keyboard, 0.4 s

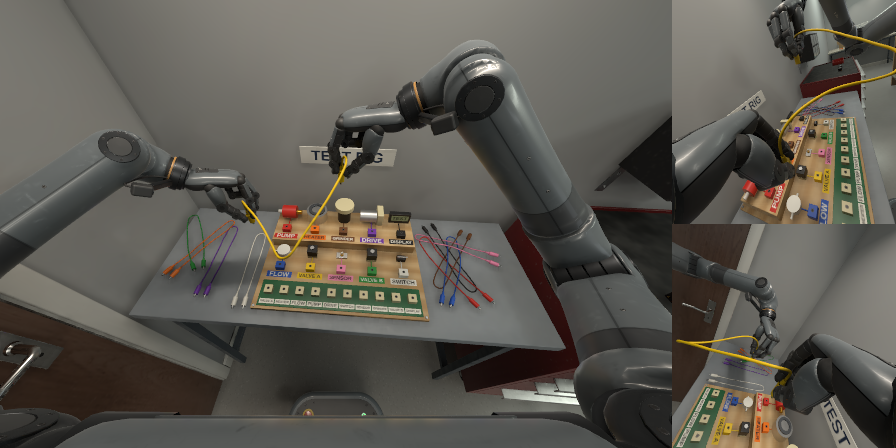R 14 245 355, -32 95 -4, -88 -28 38, 2, tips 17 37 123, 24 58 125, 6 52 125, -14 43 57. L -202 370 357, 34 92 -17, -82 20 -54, 4, tips 16 -34 123, 24 -55 126, 6 -54 124, -14 -43 56. Base. Head 0 49. Camera 641, 0 75 66, 100 0 0

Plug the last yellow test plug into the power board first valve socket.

R> a35 f90 w4 k5 e4 l3 x2 L> a52 f35 w2 i1 j3 x4
